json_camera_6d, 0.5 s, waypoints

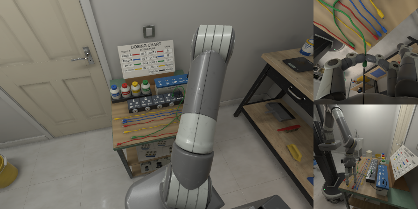R 300 1 986, 13 69 71, 61 -62 49, 0, tips 0 -12 158, 30 95 176, 0 9 160, -30 94 176. Base. Head -28 50. Camera 1665, 0 -64 -77
{"arm": {"position": [0.300, 0.001, 0.986], "rotation": [-0.783, -0.366, 0.504, 0.608, -0.624, 0.491], "gripper": 0.000, "thumb": [0.000, -0.012, 0.158], "index": [0.030, 0.095, 0.176], "middle": [0.000, 0.009, 0.160], "ring": [-0.030, 0.094, 0.176]}, "base": [0.000, 0.000, 0.000], "head": [-0.480, 0.878]}

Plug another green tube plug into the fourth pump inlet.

{"arm": {"position": [0.245, -0.027, 1.009], "rotation": [-0.177, -0.790, 0.587, 0.984, -0.151, 0.093], "gripper": 0.001, "thumb": [0.000, 0.003, 0.148], "index": [0.030, 0.095, 0.176], "middle": [0.000, -0.016, 0.143], "ring": [-0.030, 0.094, 0.176]}, "base": [0.000, 0.000, 0.000], "head": [-0.480, 0.878]}
